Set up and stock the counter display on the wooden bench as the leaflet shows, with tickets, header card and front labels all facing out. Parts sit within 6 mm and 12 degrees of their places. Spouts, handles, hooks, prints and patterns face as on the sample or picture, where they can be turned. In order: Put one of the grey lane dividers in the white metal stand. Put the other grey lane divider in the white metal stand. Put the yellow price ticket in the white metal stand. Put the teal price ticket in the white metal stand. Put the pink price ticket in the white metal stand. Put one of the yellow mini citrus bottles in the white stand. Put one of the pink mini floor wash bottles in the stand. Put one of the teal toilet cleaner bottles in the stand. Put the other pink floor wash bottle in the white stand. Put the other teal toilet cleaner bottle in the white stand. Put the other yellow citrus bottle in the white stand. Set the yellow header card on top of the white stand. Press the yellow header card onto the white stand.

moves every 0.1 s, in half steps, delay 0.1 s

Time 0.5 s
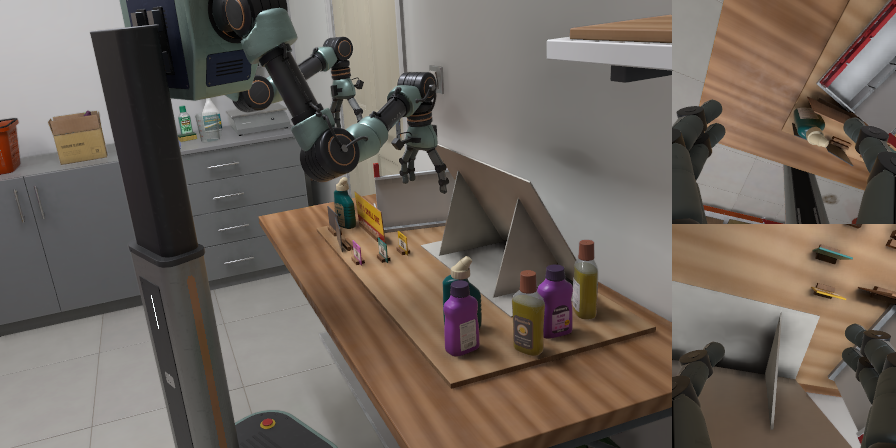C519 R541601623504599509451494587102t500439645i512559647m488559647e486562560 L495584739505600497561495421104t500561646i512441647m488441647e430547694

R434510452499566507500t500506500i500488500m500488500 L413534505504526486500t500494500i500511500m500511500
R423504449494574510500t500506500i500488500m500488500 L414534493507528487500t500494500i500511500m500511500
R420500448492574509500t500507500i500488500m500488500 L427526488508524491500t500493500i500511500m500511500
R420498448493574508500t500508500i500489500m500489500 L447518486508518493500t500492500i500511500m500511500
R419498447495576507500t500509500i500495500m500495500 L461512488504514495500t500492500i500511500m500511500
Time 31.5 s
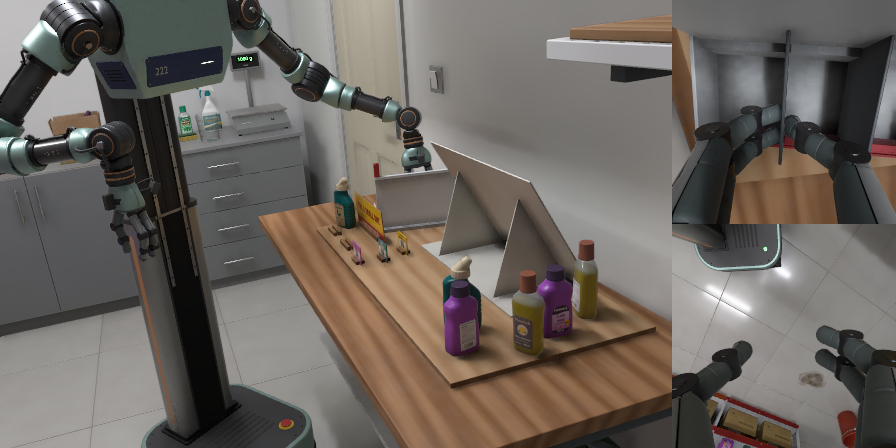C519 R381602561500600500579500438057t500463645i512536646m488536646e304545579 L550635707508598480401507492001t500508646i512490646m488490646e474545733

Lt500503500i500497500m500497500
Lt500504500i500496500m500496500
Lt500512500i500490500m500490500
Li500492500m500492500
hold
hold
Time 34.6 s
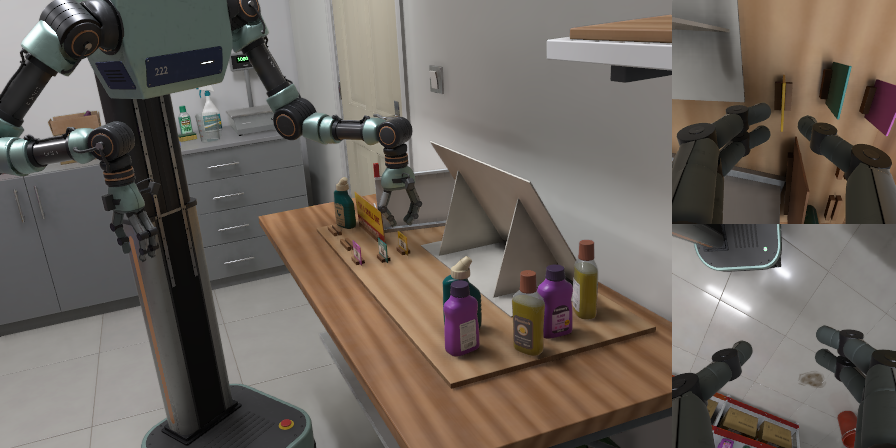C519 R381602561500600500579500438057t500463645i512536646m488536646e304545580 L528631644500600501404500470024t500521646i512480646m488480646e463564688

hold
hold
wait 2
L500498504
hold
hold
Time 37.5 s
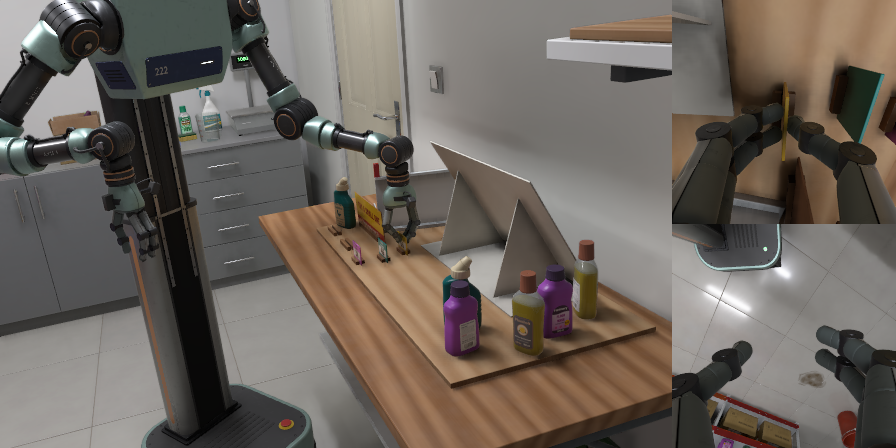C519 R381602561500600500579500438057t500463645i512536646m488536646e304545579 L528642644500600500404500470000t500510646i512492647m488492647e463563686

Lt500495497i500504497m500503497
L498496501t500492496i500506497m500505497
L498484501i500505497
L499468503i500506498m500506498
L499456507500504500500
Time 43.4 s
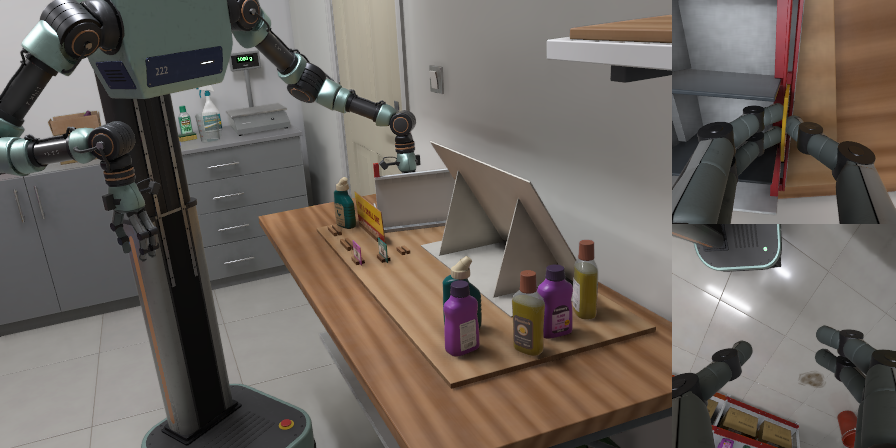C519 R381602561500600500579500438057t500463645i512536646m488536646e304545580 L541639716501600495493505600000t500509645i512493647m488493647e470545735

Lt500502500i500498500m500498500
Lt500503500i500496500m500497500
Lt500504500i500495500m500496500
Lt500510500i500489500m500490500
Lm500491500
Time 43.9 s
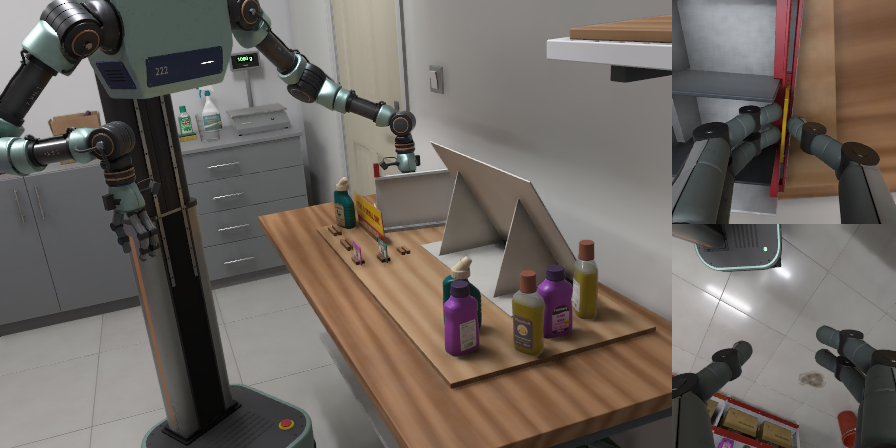C519 R381602561500600500579500438057t500463645i512536646m488536646e304545580 L541639716501600495493505600008t500513645i512488647m488488647e470545735

hold
hold
L500494500
L500476500
L497456499
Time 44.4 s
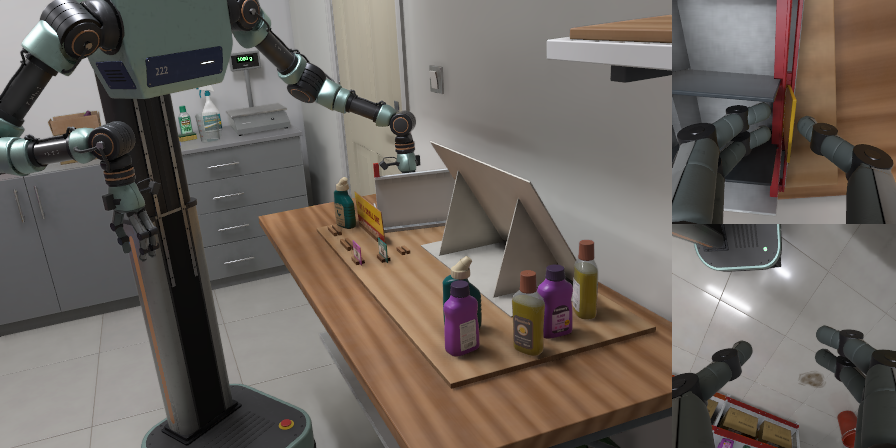C519 R381602561500600500579500438057t500463645i512536646m488536646e304545579 L541638716501600495493505600024t500521645i512480647m488481647e470544736

L497434499
L498418497500496500500
L494406481501482502500
L489404460499466503500
L485404437501450502500
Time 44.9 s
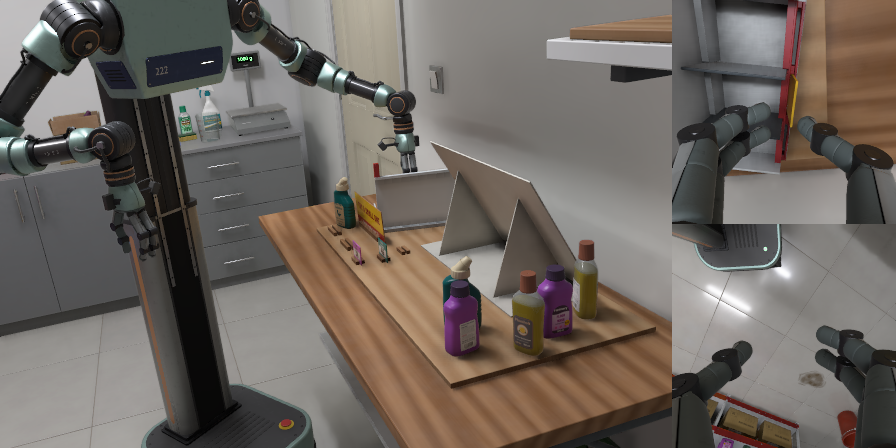C519 R381602561500600500579500438057t500463645i512536646m488536646e304545580 L540619713502600495484505599024t500521645i512480647m488480647e473529749

L481412421501438502500
L478430407504430503500
L475450402505430504500
L474478400506436503500
L473502398509442504500
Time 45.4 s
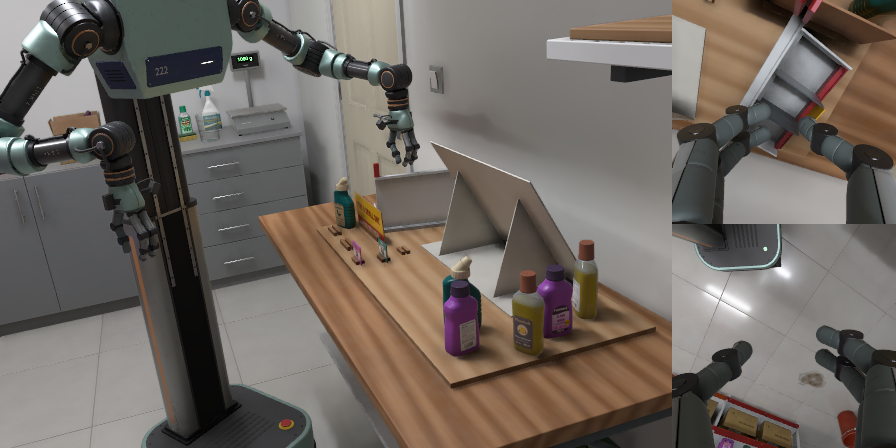C519 R381602561500600500579500438057t500463645i512536646m488536646e304545580 L535601691501600500433501574024t500521645i512480647m488480647e475537741

L470522398512448505500
L467536397514448504500
L463548393514446501500
L459552395515446498500
L458554402513446495500
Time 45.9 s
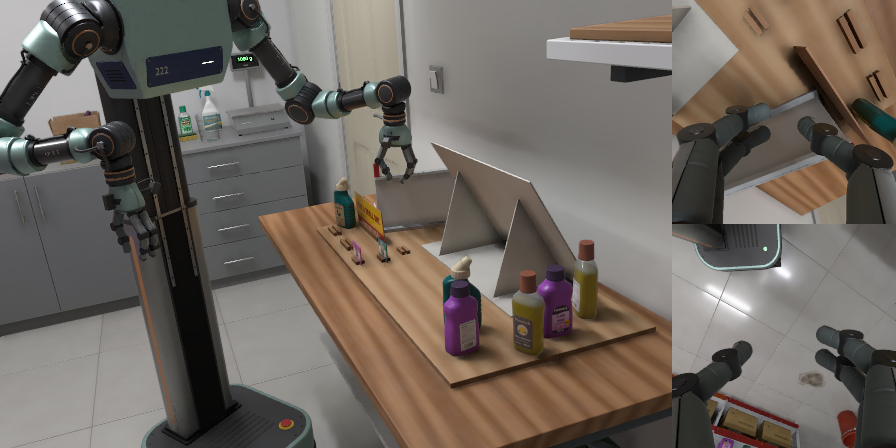C519 R381602561500600500579500438057t500463645i512536646m488536646e304545580 L527610663496599510406493533024t500521645i512480647m488480647e465562702

L459558406512442493500
L459558411509442492500
L461554419509448492500
L469548433508456493500
L477538451506466494500
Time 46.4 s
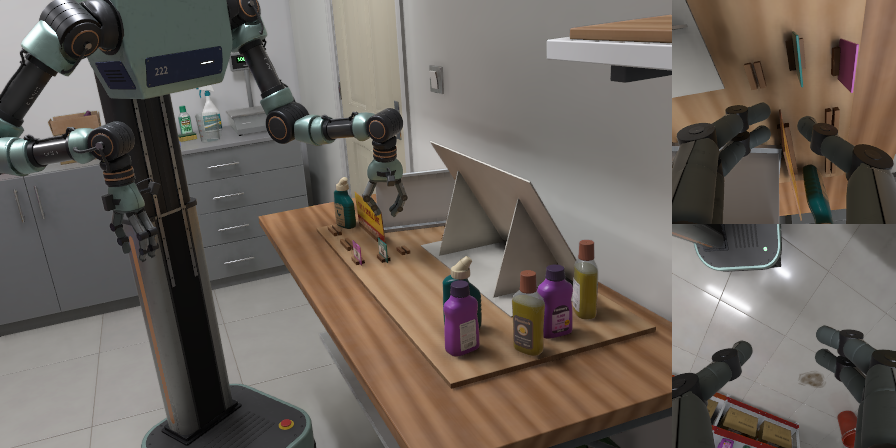C519 R381602561500600500579500438057t500463645i512536646m488536646e304545580 L516624639494598518401497484024t500521645i512480647m488480647e457564676

L486532471504478495500
L494528490
L498518501
hold
hold
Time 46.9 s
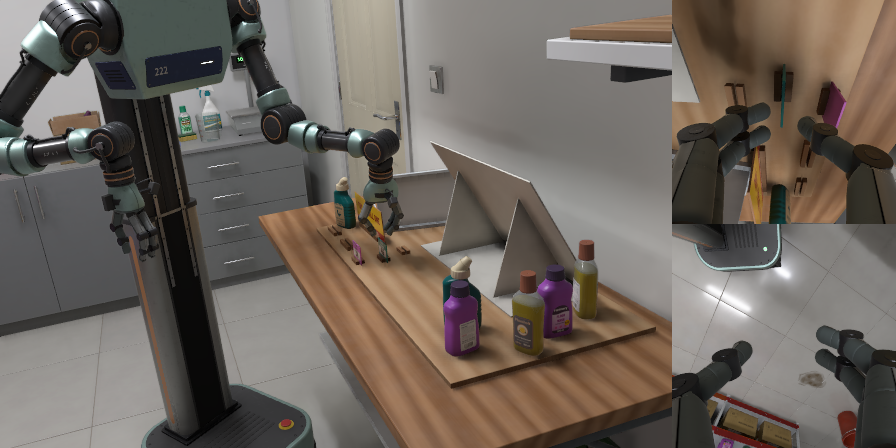C519 R381602561500600500579500438057t500463645i512536646m488536646e304545580 L514632634494598520404500471024t500521645i512480647m488480647e456564671

L499498503
hold
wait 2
L500500504
hold
hold
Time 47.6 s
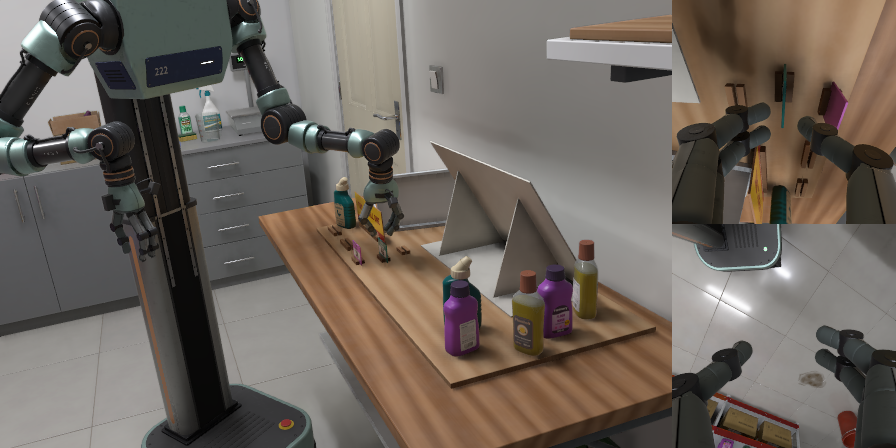C519 R381602561500600500579500438057t500463645i512536646m488536646e304545579 L514632634494598520404500471024t500521645i512480647m488480647e456564672

hold
L498516501
L498534501
L499538503
L501532502
L501524502499498498500
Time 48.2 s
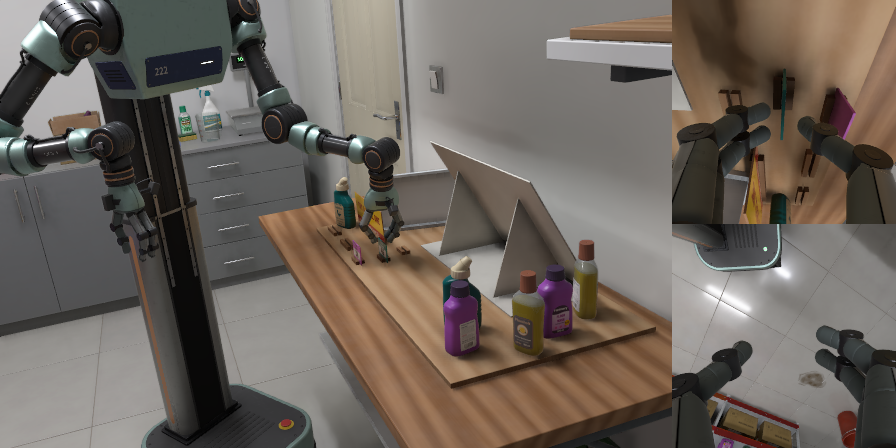C519 R381602561500600500579500438057t500463645i512536646m488536646e304545579 L514638634494598520404500471024t500521645i512480647m488480647e457563671

L498518501
L497510502
L498502501
hold
hold
Lt500496500i500505500m500505500
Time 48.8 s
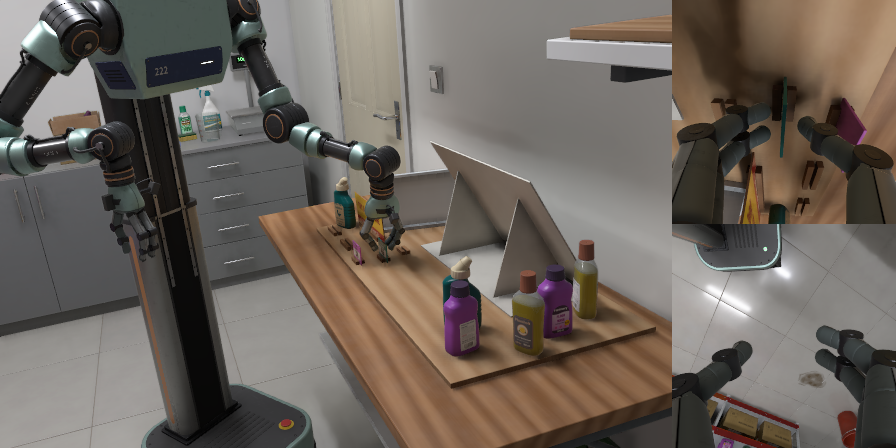C519 R381602561500600500579500438057t500463645i512536646m488536646e304545580 L514642634494598520405500470024t500521645i512480647m488480647e458563671

hold
Li500505500m500505500
Lt500496501i500505500m500505500
Li500505500m500505500
Lt500496500i500505500m500505500
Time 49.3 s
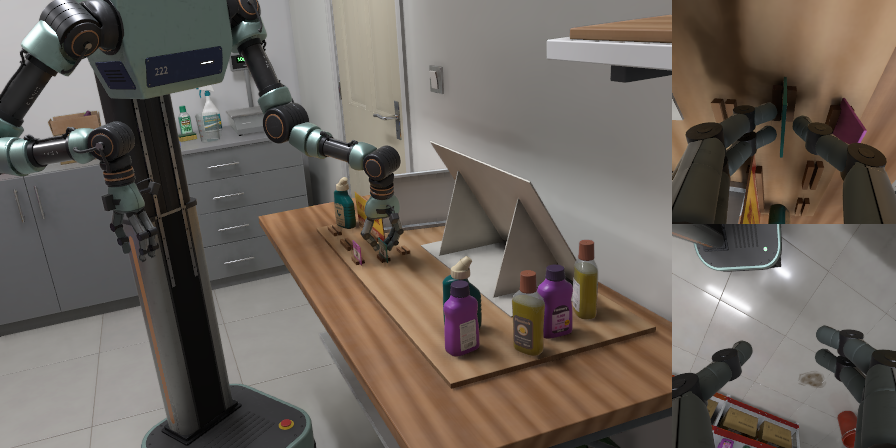C519 R381602561500600500579500438057t500463645i512536646m488536646e304545579 L514642634494598520405500470011t500515646i512487647m488488647e458563671

Lt500494500i500505500m500505500
Li500505500m500505500
Lt500495500i500505500m500505500
Li500505500m500504500
Lt500496498i500502498m500502498
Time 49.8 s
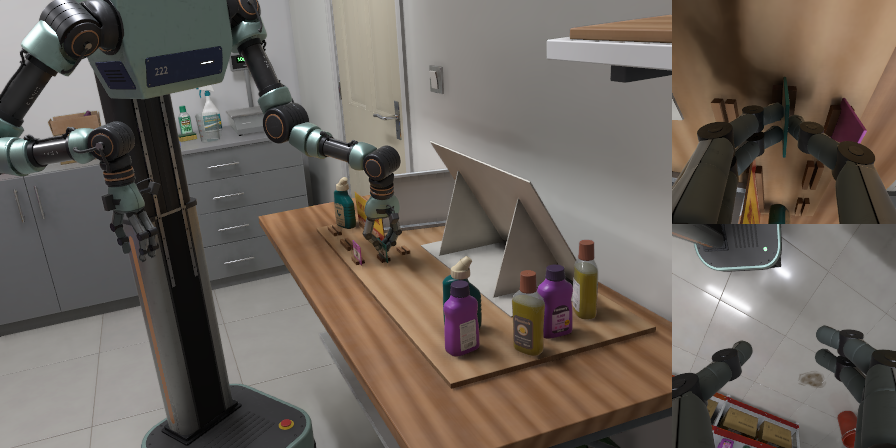C519 R381602561500600500579500438057t500463645i512536646m488536646e304545579 L514642634494598520405500470000t500510646i512493647m488493647e458563671

Lt500493496i500504497m500504497
Lt500491495i500506496m500506496
Lt500492496
L499490503i500506498
L499476503m500506498
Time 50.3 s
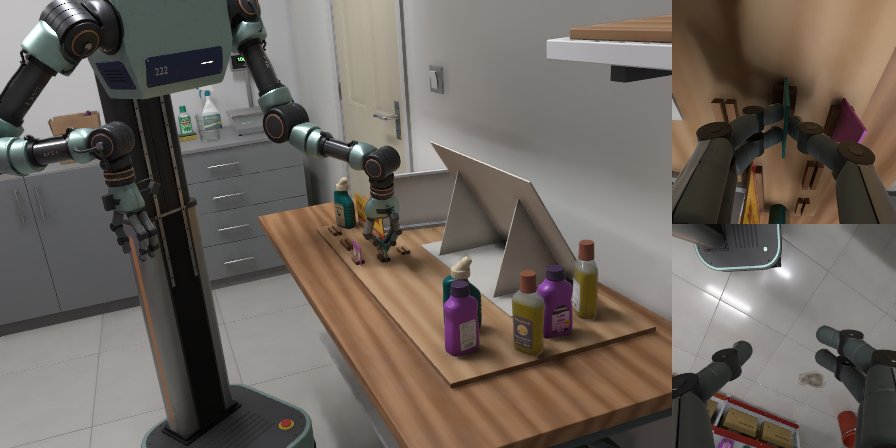C519 R381602561500600500579500438057t500463645i512536646m488536646e304545579 L514641634494598520405500470000t500509645i512493646m488493646e458563671

L502462508500504500500
L508454514500510500500
L518440529500522500500
L529426548502536499500
L537414562502548499500
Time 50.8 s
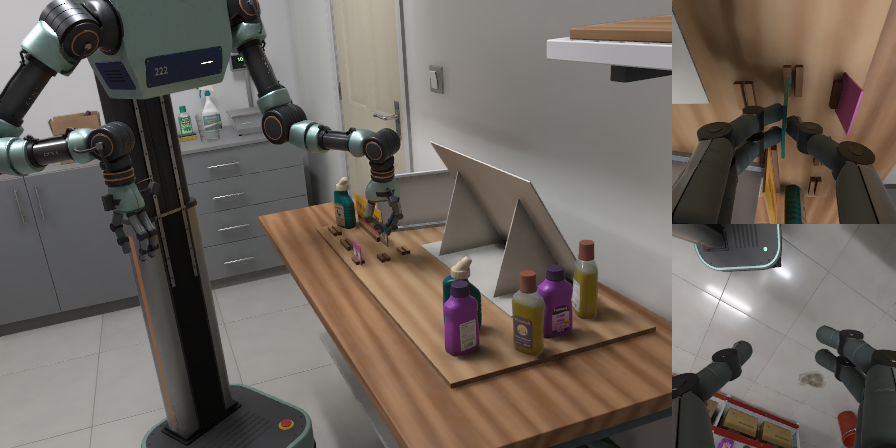C519 R381602561500600500579500438057t500463645i512536646m488536646e304545579 L518628640498598521401501485000t500509645i512493646m488493646e456565676

L543408568502552499500
L546408573503554498500
L547412579503556498500
L547420584503556501500
L548426590503554501500
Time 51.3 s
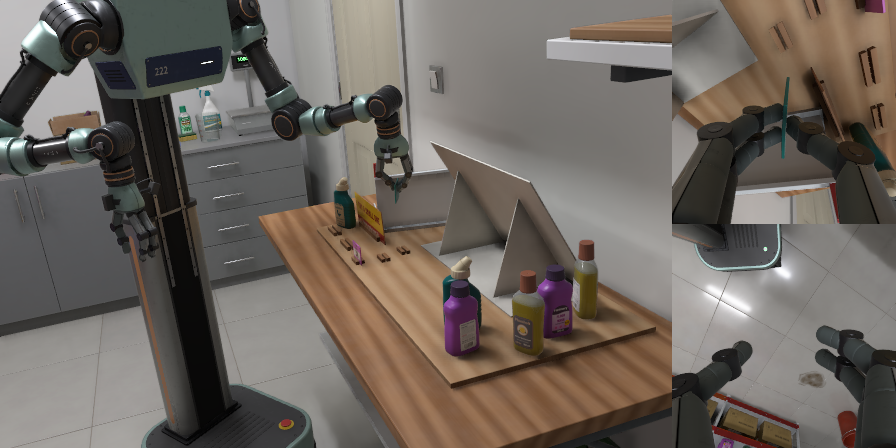C519 R381602561500600500579500438057t500463645i512536646m488536646e304545579 L530605659510597521406502534000t500509645i512493646m488493646e464563696

L550436598503552501500
L550448605503552501500
L549464608503552501500
L551482611500552500500
L549506612500554500500
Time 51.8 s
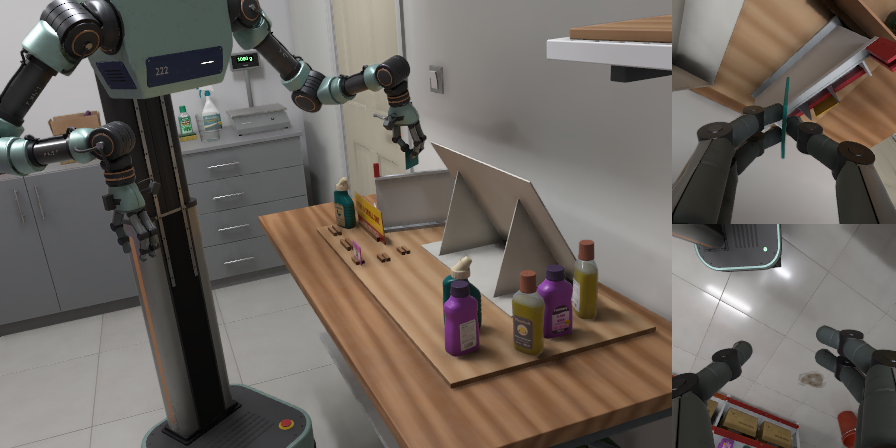C519 R381602561500600500579500438057t500463645i512536646m488536646e304545579 L544593686518597516433501574000t500509645i512493646m488493646e475545731

L546530607499556498500
L543556597496554497500
L539574586495552496500
L534586577494548494500
L529588568497544495500
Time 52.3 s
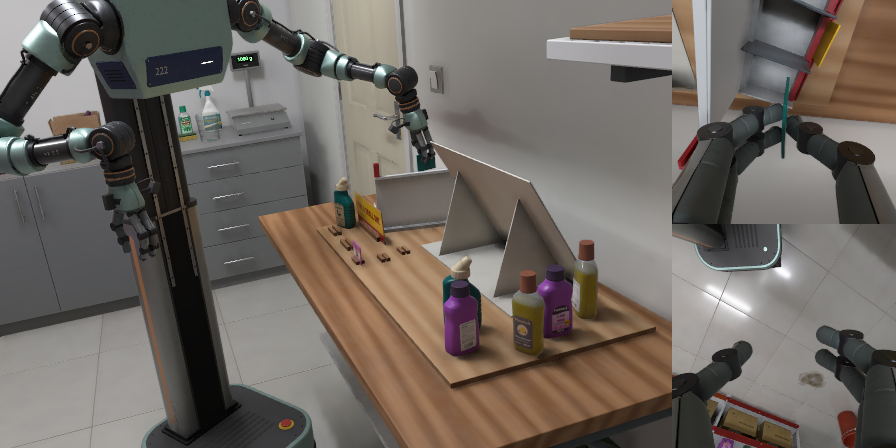C519 R381602561500600500579500438057t500463645i512536646m488536646e304545579 L556609711525597502475504597000t500509645i512493646m488493646e475529747

L523584553497536495500
L516572537498526497500
L508560518501516497500
L504552503
L499544494
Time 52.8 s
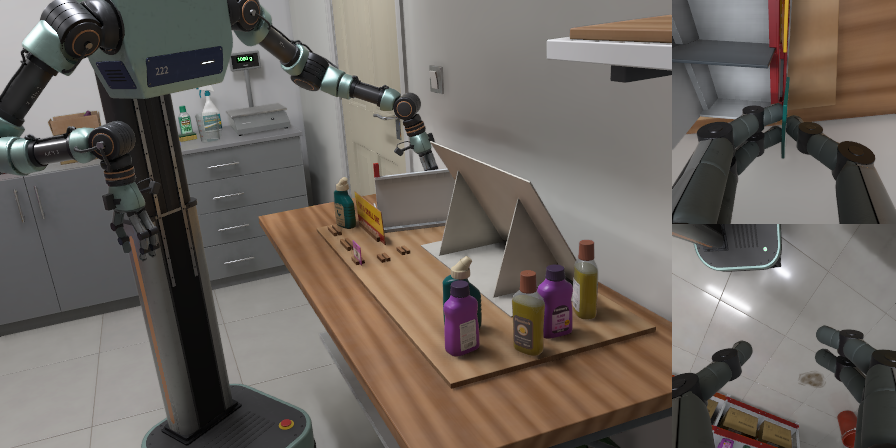C519 R381602561500600500579500438057t500463645i512536646m488536646e304545579 L560628719527596496496506600000t500509645i512493646m488493646e473540739

L498534492
L497520495
L498508497
hold
hold
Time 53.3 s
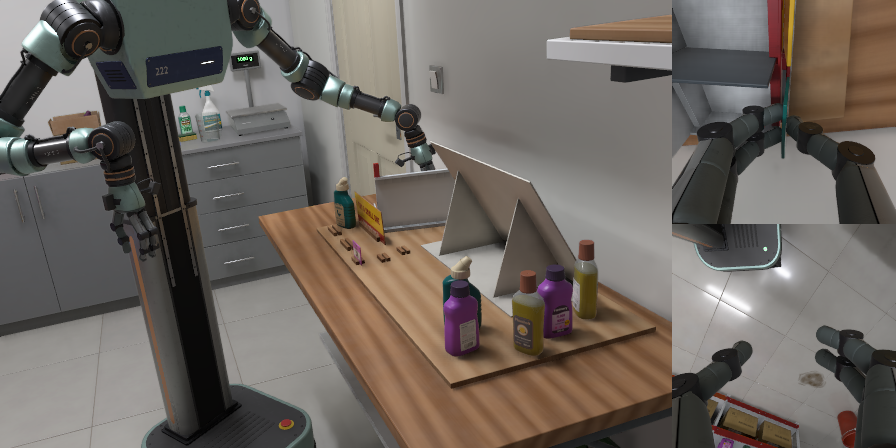C519 R381602561500600500579500438057t500463645i512536646m488536646e304545579 L560633718527596496496505600000t500509645i512493646m488493646e473544735

L497498499
hold
hold
L496498497
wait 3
L499500498
L500502496497502499500
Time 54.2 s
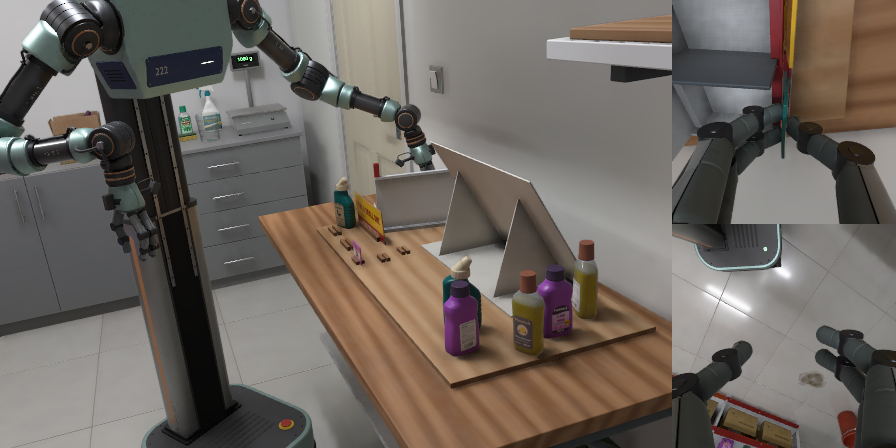C519 R381602561500600500579500438057t500463645i512536646m488536646e304545580 L560634718527596496496505600000t500509645i512493646m488493646e473544734

L499504494
L500506496
L499508498
L499506498
L496506500
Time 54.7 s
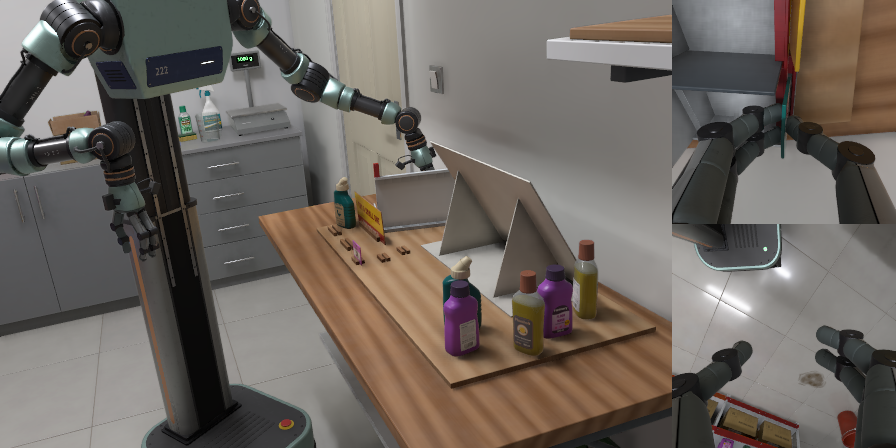C519 R381602561500600500579500438057t500463645i512536646m488536646e304545579 L560636717527596495497507600000t500509645i512493646m488493646e473545733

L493504499
L494504501501500502500
L498504501501500506500t500494498i500507497m500507497
L503506501500500509500
L504506500499500510500
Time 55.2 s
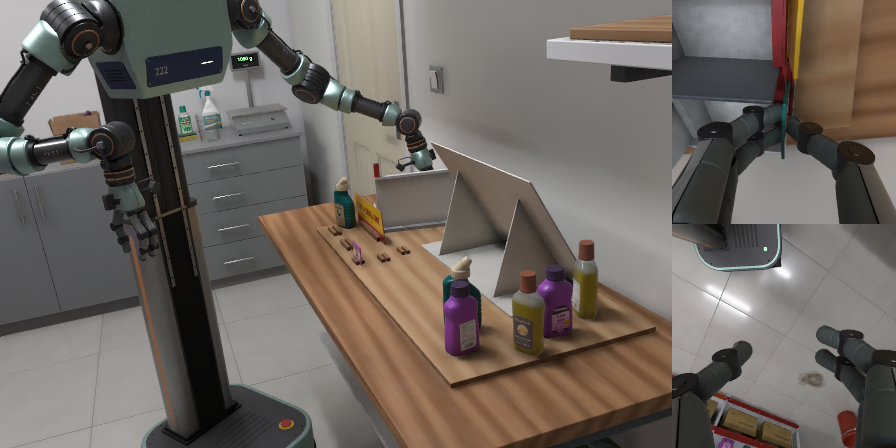C519 R381602561500600500579500438057t500463645i512536646m488536646e304545580 L560638717524597495497506600000t500509645i512493646m488493646e475546730

L502506499499500507500
L500504500
L498504501
hold
hold
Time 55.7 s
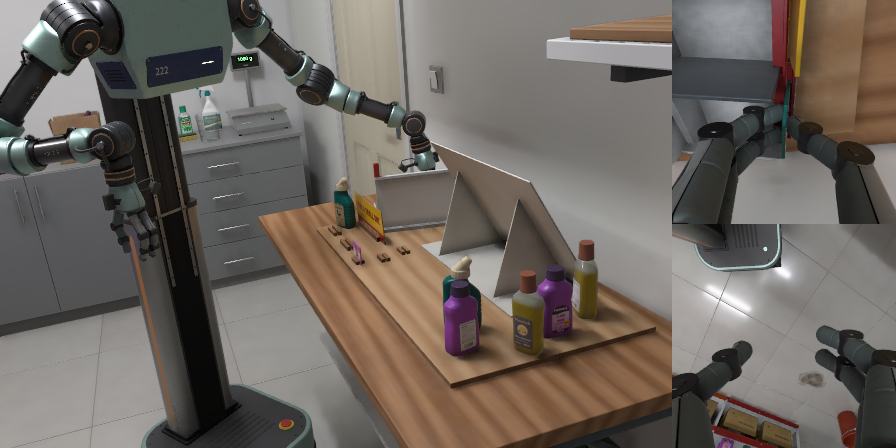C519 R381602561500600500579500438057t500463645i512536646m488536646e304545579 L560639717521598495496506600000t500509645i512493646m488493646e477546726

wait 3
Lt500494498i500505498m500505498
Lt500498499i500502499m500502499
Lt500501500i500499500m500499500
Lt500502500i500498500m500498500
Lt500503500i500497500m500497500
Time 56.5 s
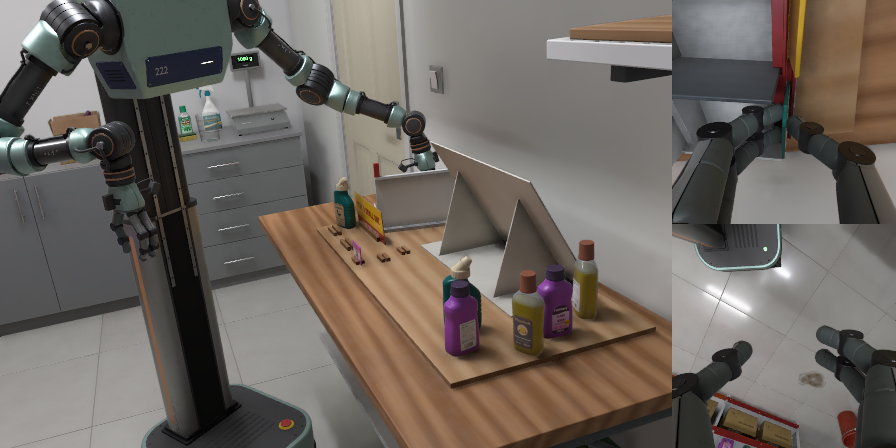C519 R381602561500600500579500438057t500463645i512536646m488536646e304545580 L560639717521598495496506600002t500511646i512492647m488492646e477546726

Lt500504500i500496500m500496500
Lt500510500i500489500m500489500
hold
hold
Lt500502500
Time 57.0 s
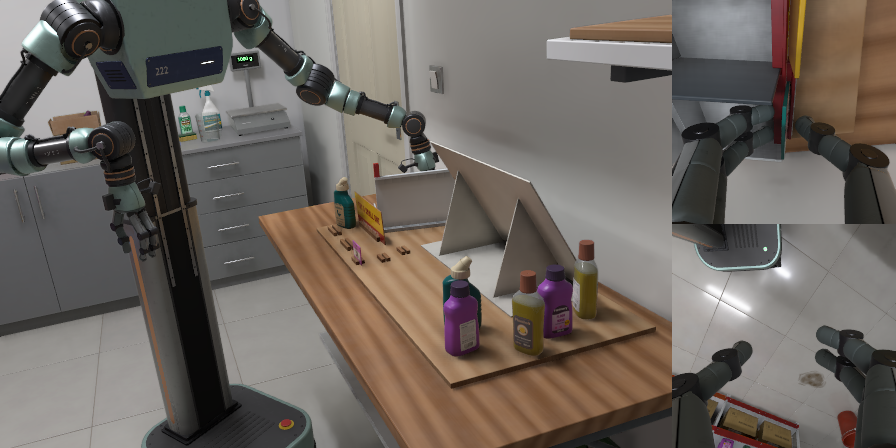C519 R381602561500600500579500438057t500463645i512536646m488536646e304545579 L560639717521598495496506600022t500521646i512481646m488482646e477547726

L498494501
L497476499
L497456499
L497436499
L494424497498496501500
